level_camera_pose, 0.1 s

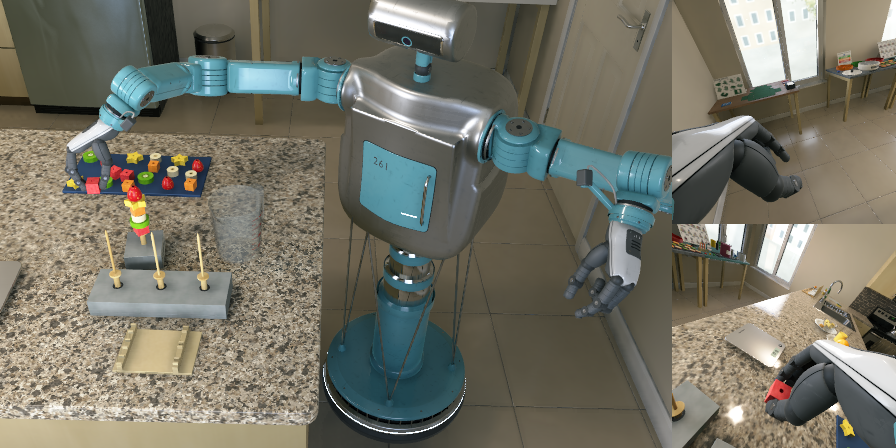R -481 786 1111, 2 97 -26, -100 1 -7, 21, tips 15 26 124, 22 62 126, 4 64 125. L 398 700 712, -49 87 -6, -12 0 99, 14, tips 15 -27 124, 15 -67 125, 7 -44 74. Base. Camera 991, 2 62 79, 100 -4 0
R380696528502597474400501493021t500500500i500500500m500500500 L600675428451587494488500599014t500500500i500500500m500500500 B500500500

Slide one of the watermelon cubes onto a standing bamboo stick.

R386693515502596474400500495006t501508498i499495498m500498499 Li500501500
